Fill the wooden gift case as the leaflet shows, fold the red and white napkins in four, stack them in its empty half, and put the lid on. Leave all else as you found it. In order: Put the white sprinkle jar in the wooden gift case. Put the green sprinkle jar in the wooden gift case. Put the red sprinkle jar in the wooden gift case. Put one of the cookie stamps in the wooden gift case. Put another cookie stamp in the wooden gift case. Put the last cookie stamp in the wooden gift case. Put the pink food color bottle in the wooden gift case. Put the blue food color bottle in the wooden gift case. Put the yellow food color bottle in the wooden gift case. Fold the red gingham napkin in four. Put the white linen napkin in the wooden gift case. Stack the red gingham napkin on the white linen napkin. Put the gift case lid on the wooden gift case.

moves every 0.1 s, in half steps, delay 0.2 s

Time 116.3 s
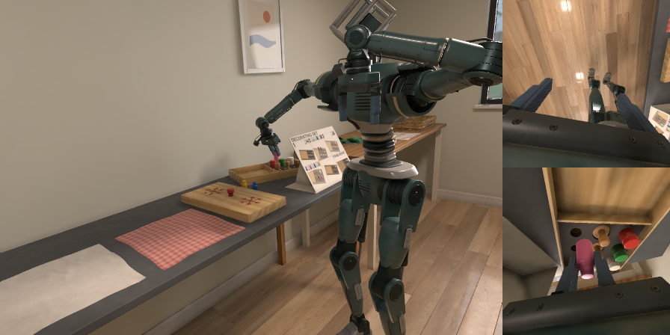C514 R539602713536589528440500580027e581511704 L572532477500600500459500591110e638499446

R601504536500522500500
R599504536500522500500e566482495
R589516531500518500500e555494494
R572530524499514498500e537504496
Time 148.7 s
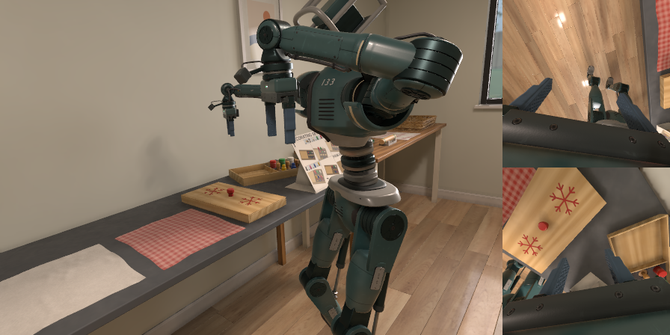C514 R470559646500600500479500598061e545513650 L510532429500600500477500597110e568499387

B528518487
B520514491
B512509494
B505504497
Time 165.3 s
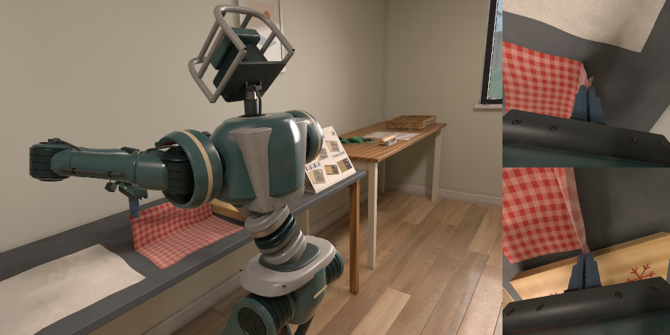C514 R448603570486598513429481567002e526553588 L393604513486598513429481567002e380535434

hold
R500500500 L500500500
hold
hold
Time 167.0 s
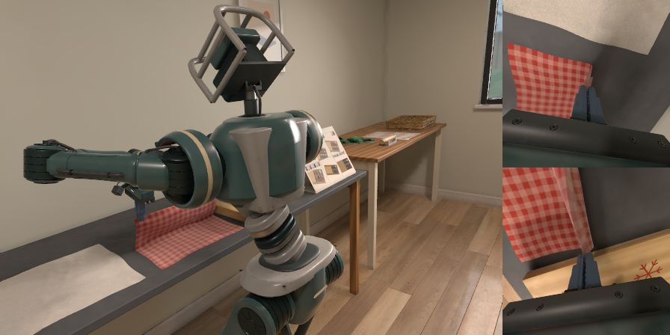C514 R455605563484597515429478567002e531554589 L401606507483597515429478567002e380536431

R531522471503500503500 L531522471503500503500e499506490
R529524473 L529526473503500503500e499512493
R526526472503500503500 L528526474504500504500e497516491
R526528475504500504500 L526528475504500504500e497518494
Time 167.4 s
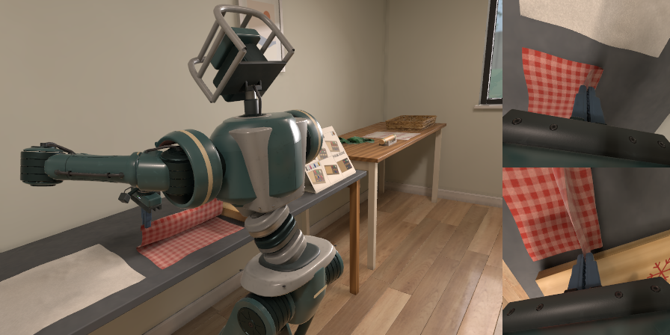C514 R461610557482597517430475567002e535557588 L407610500482597516430476567002e380537429

R526530475504500504500 L526532475504500504500e497520497
R526534475504500504500 L525532477504500504500e499520501
R522534477504500504500 L523532478504500504500
R522536479504500504500 L522536479504500504500
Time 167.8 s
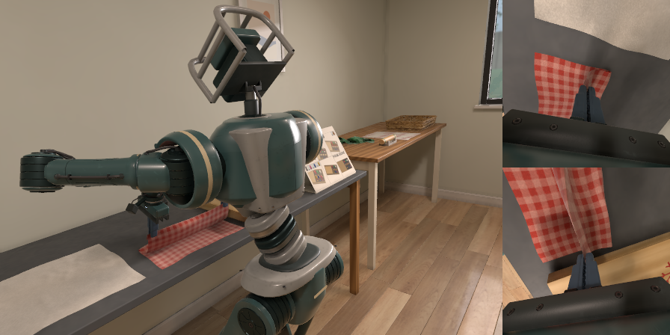C514 R467616552479596520430471566002e537561588 L413616495479596519431471566002e379541428

R520536481504500507500 L519536482504500504500
R517536484504500507500 L516536485505500506500
R515534486505500506500 L515534486505500506500
R510528490504500504500 L512528489505500506500
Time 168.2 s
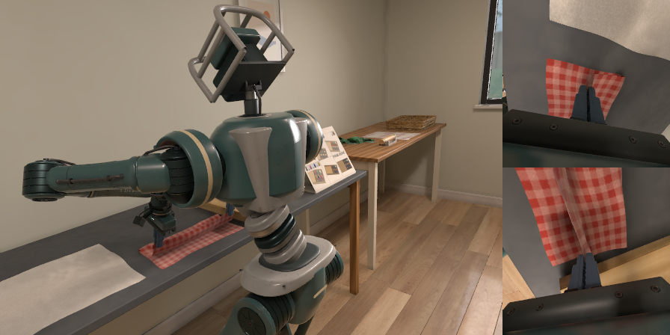C514 R471623548475594523432466565002e540566586 L417624491476594522432467565002e379548429

R507520493504500504500 L507520493504500504500
R504510496 L503512497
hold
hold
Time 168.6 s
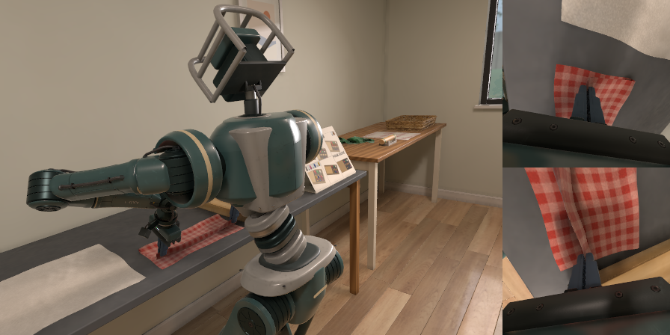C514 R473629546472593526433462564002e540569585 L419629489473593526433463564002e380552430

hold
R500500500500500500510 L501498499500500500510
R501498499500500500515 L501498499500500500515
R503498497 L503498497
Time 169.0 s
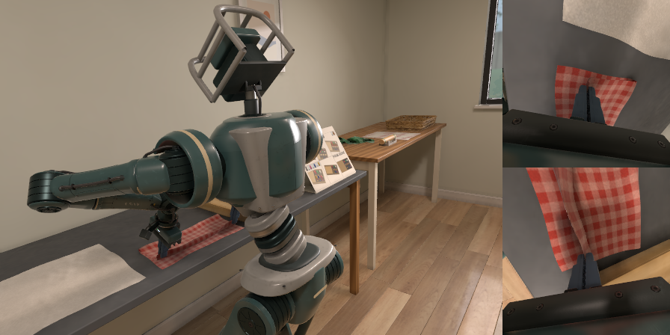C514 R473629546472593526433462564005e540569585 L419629489473593526433463564006e380552430

R503498497500500500512 L503498497500500500510
R503498497 L503498497
R503498497500500500509 L503496497500500500509
R501498499
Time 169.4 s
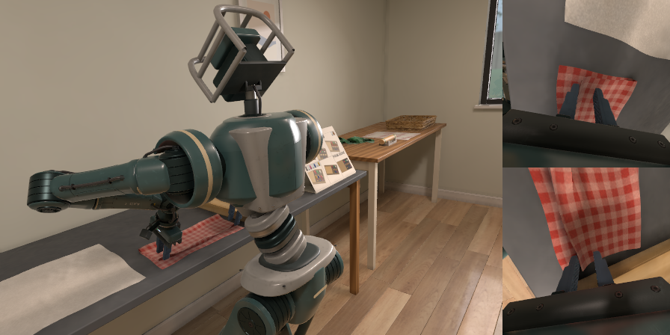C514 R474628545472593526433462564026e540569585 L420629488473593526433463564025e380552430

R503498500 L501498499
hold
L501500499
hold
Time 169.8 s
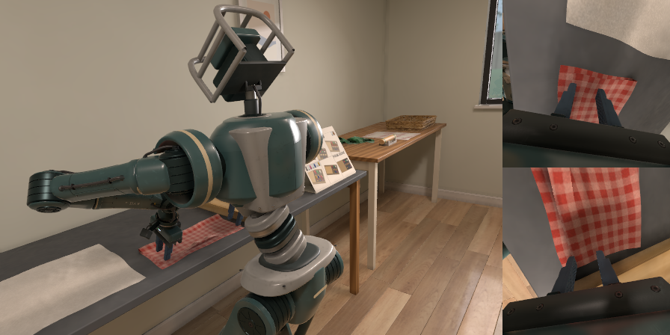C514 R474628545472593526433462564034e541569585 L420628488472593526433462564034e380552430

hold
R494484503496500493500 L496484504495500494500
R488468508489500486500 L490468512488500487500e499460499
R475458518484500480500e488480508 L480458522482500481500e499446499
R470462523478500477500e474462511 L475462526478502477500
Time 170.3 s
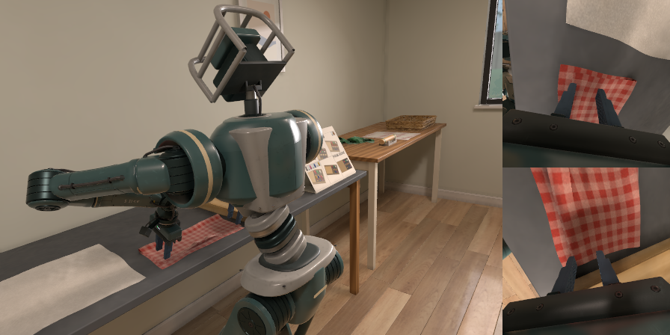C514 R473624546479595521431470566034e539566586 L419624489478596520431470566034e379548429

R468474522477500475500 L475472529477500475500
R470484523477500475500 L477484528475500474500
R470494523475500474500 L475492529477500475500
R468498527477502475500 L472498529477500475500
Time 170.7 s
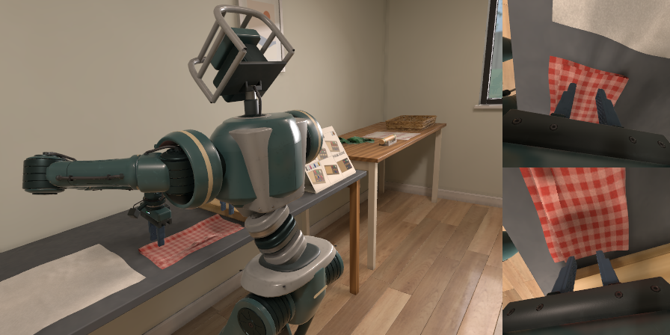C514 R467619550494600506428491568034e533561588 L414619495493600505428491569034e379541431

R467500526477500475500 L471500530475500474500
R465500527477500475500 L471500530475500474500
R467502526477500475500 L474502530477500475500
R470504526477500475500 L474506528477500475500
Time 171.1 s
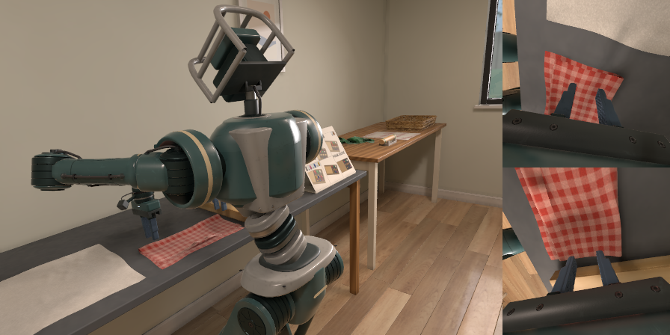C514 R460618556513599488429517568034e524560587 L408619501512599488429517568034e380542439

R467510529477500475500 L469510532477500475500
R464518531479500475500 L466518534477500475500
R465526530481500477500 L468524533478500477500
R471528527482500478500 L472526529481498480500
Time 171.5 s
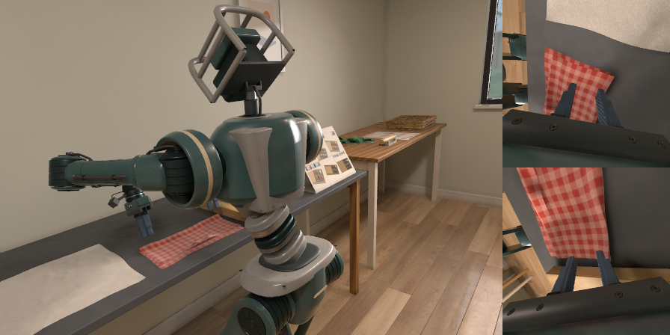C514 R453620562530591472434541563034e511562583 L402621508529591471434541563034e383548452

R477524522485502484500 L477522522485498484500
R484518515489502488500 L484518515489500488500
R493510510 L491510508495500494500
hold
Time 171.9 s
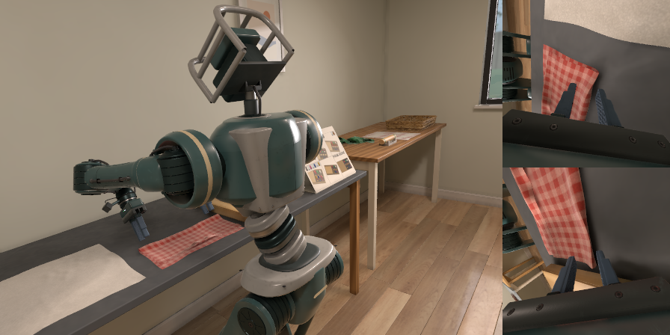C514 R448625566541582461440557557034e498565576 L397625513541582461440557557034e389555465

hold
R500500500500500500500
hold
hold
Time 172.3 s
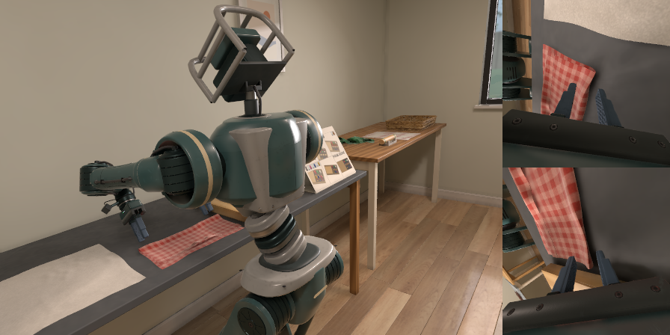C514 R447625567542582461441557557034e497566576 L397626513542582460441557556034e390556466

R501504499 L501504499
R503508497 L503510497
R506514495 L502516496
R507516493 L503518494
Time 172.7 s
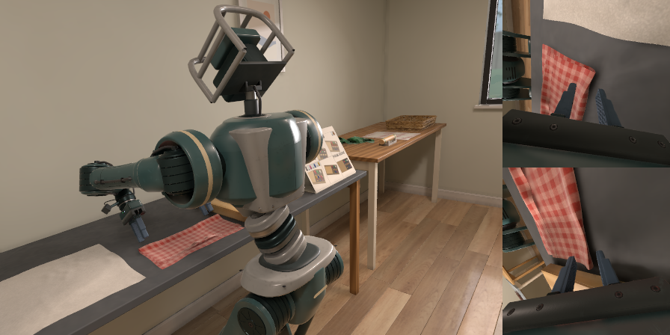C514 R448626566542582460441558556034e497566576 L397627513541582460441557556034e390556465

R510516493 L506516495
R512512492 L509512492
R513506488 L512506489
R513502485 L515502486
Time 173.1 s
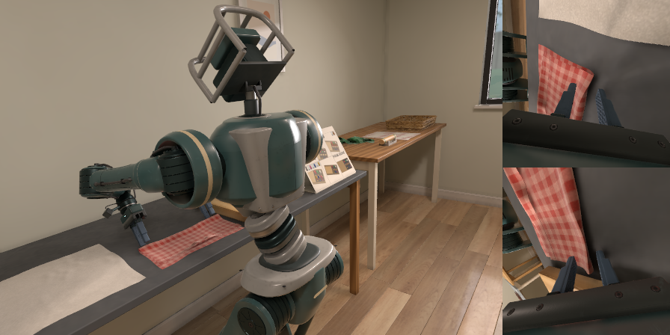C514 R450629565542582460441557557034e499568576 L398630512541582460441557556034e389558464

R516502485 L515500486e491490484
R516500485 L515500486
R516502485 L513500488
R515502486 L512500489
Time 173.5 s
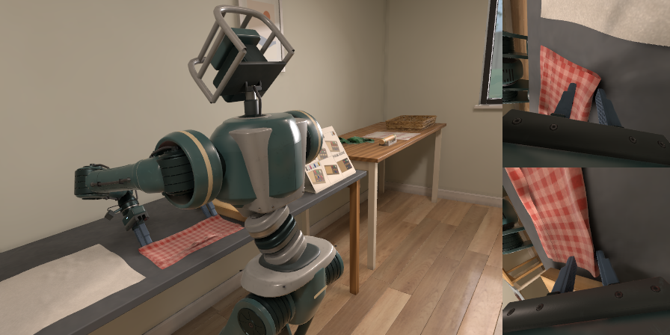C514 R452629562541582461441557557035e503569578 L401630509541582460441557556034e388557461

R512502489 L510500490
R509502492 L507500493
hold
L501500499
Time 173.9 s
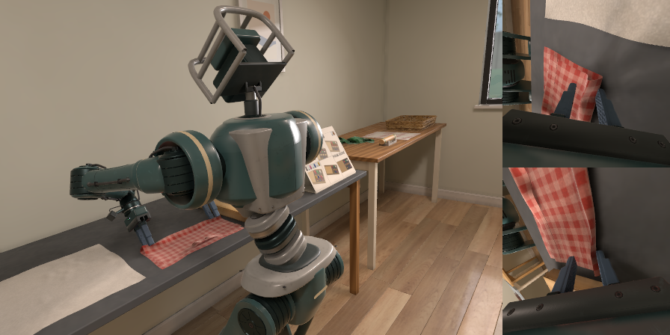C514 R455629560541582461441557557034e505569579 L403630507541582460441557556034e386556459

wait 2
R501500499
R501500499500500500495 L500500500500500500495
R500500500 L499500501
R497502503500500500493 L497502503500500500490
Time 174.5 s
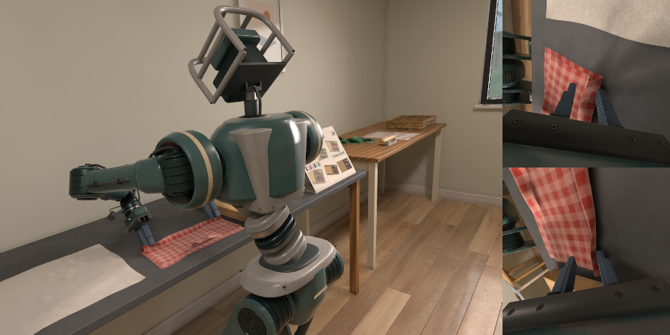C514 R455629559542582461441557557034e505569579 L403630507542582460441557556034e386556459

R496502504 L497504503
R496502504500500500495 L497504503500500500486
R497504503 L497504503
R497504503500500500495 L497502503500500500495
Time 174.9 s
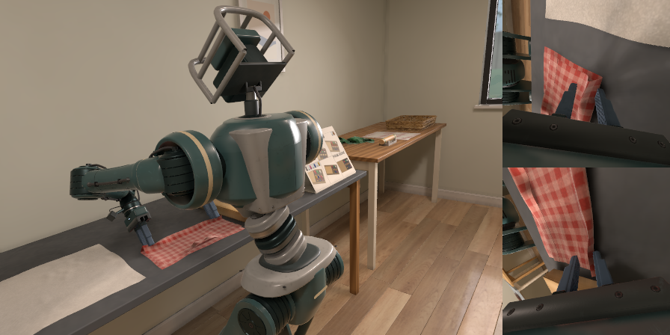C514 R455630560542582461441557557020e505569579 L403631507542582460441557556023e387557460

R497504503 L497502503
R497502503500500500496 L496502504500500500495
R497502503 L497504503
R496502504500500500497 L497504503500500500497
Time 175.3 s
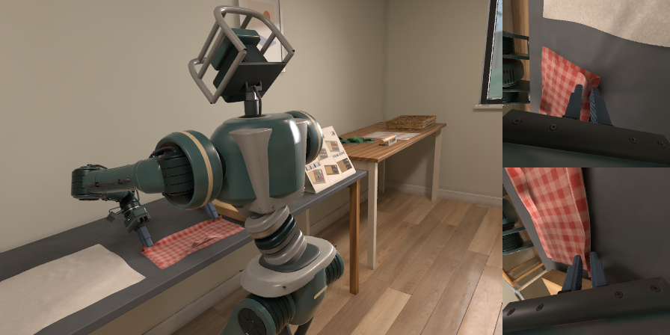C514 R454631560542582461441557557011e504569578 L402631508542582460441557556011e387557460

R496504504 L497504503
R497504503500500500495 L497502503500500500495
R497504503 L497502503
L497504503
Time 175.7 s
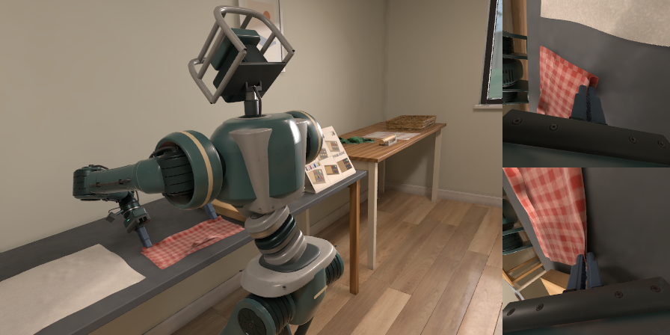C514 R453631561542582461441557557002e503569578 L402632508542582460441557556002e388558461

hold
R499502501
hold
hold
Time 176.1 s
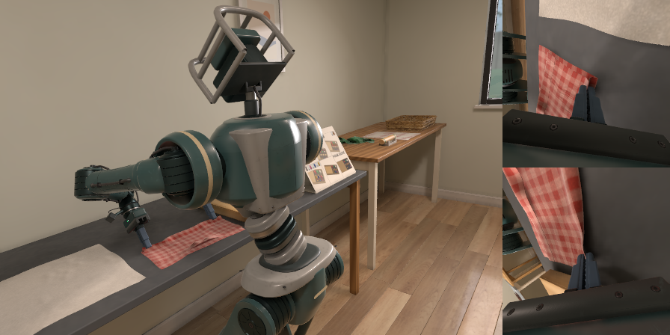C514 R453631561542582460441558557002e503570578 L401632509542582460441558556002e388558462

hold
R501490499505500506500 L501486499505500506500
R503474497510498510500 L504470496510500510500
R506458495512498513500 L509454492512500513500
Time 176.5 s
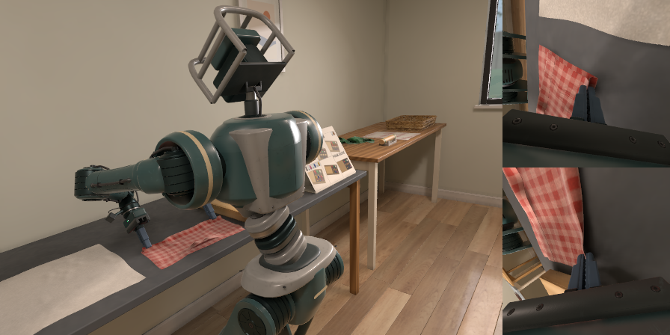C514 R453631561541583461440556557002e503569578 L401632509541583461440556557002e387557461

R510448490512500513500 L514448489512500513500
R515446486512500516500 L519446485514500515500
R517446484514500517500 L520446481515500516500
R520446481515500516500 L522446479515500516500
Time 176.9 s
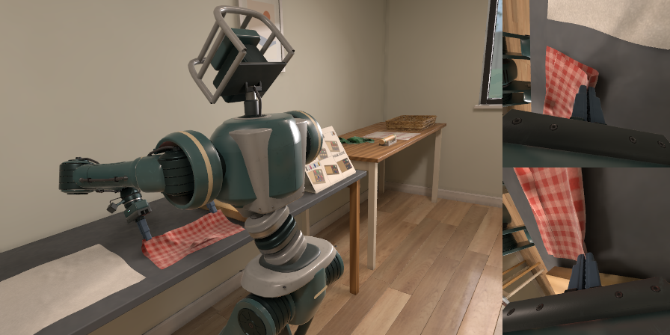C514 R455621560532590470434544562002e511564583 L404621506532590470435544562002e383548451

R522448479514500515500 L522448479514500515500e491452456
R523450478512500513500 L522448479514500515500e494456459
R525450477512500513500 L523450478514500515500
R525452474512500513500 L526452475512500513500
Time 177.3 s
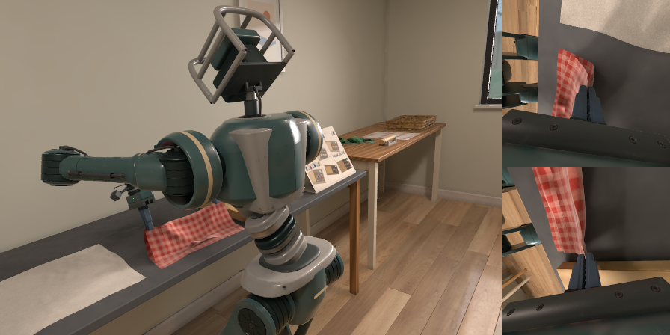C514 R459610555521596480430529565002e520558587 L409610502521596480431529566002e381539442

R529454473512500513500 L529456473511500512500
R532458470511500512500 L532458470511500512500
R533462468510500510500 L533462468511500512500
R535466467510500510500e520476503 L535466467511500512500
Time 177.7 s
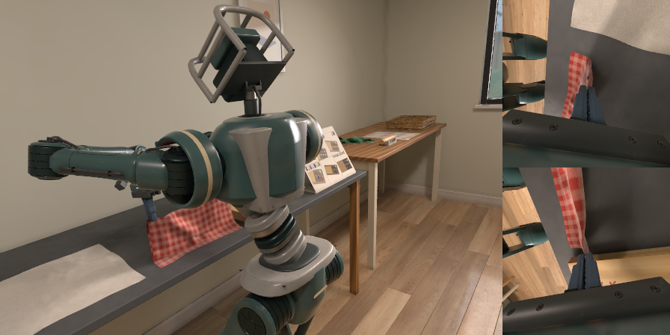C514 R465600549512599489428516568002e526553588 L415600496512599489428516568002e380533433

R536466466510500510500e521474505 L536466466510500510500
R535468467510500510500 L535468467508500509500
R532470470508500509500 L532472470508500509500
R525476477505500506500 L526478478507500507500
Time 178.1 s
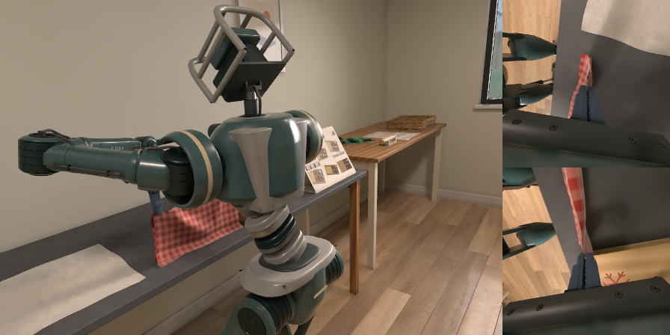C514 R473593542504600497427505568002e530548589 L422593489504600496428505569002e381528427

R517484484504500504500 L517484484505500506500e506480492
R509492492 L509492492
hold
R500500500500500500500
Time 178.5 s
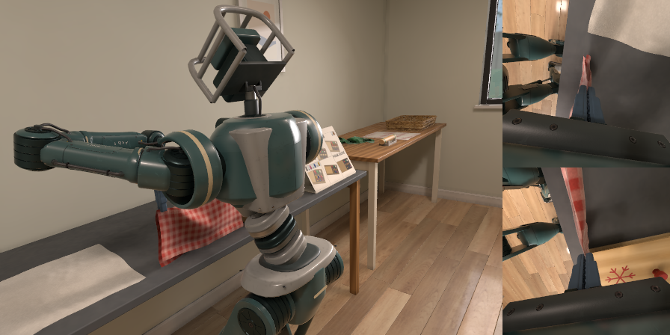C514 R477589539500600500427500569002e531546589 L426590485499600501427499569002e382525425

hold
hold
hold
hold
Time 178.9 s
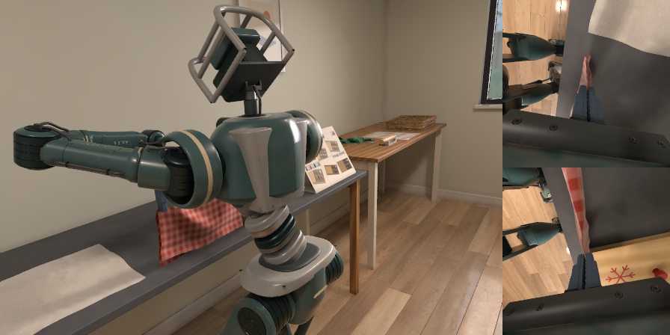C514 R477589539500600500427500569002e531546589 L426590485500600500427500569002e382525425

hold
hold
hold
hold
